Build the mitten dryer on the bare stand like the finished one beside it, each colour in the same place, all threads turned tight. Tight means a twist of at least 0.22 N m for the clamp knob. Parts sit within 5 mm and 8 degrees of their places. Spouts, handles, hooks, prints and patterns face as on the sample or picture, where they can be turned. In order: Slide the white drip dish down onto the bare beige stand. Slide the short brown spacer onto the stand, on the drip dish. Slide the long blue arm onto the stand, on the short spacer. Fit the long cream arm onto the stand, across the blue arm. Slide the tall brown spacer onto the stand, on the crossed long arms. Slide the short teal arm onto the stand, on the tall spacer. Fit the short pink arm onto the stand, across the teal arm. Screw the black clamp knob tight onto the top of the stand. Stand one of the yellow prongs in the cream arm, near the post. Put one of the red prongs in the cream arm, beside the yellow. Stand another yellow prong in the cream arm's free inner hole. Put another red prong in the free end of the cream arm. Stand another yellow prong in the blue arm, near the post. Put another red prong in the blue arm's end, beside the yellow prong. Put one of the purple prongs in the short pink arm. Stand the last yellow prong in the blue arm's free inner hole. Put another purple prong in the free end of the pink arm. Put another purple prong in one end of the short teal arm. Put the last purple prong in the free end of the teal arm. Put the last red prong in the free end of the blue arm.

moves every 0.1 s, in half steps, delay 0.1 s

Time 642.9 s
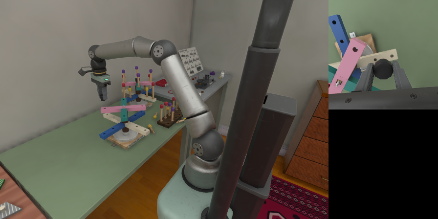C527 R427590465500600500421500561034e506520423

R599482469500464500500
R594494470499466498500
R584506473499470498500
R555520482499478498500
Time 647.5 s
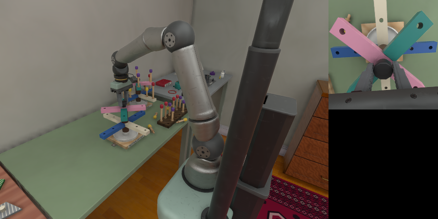C527 R451596457500600500444500417034e512507398

hold
R500500500
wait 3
R500500500500500500511
hold
hold
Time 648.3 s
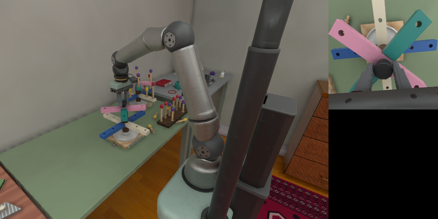C527 R451596457500600500444500417045e512507398

hold
R500502500500484500500
R500504500499442498500
R500504500499406498500
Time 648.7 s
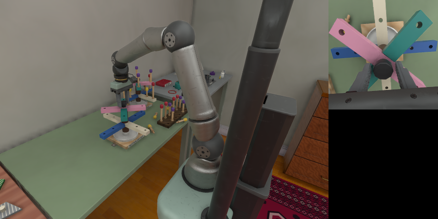C527 R451596457500600500454500411045e513507399

R500502500498396501500
R502500499498394501500
R500500500500392500500
R500500500500394500500
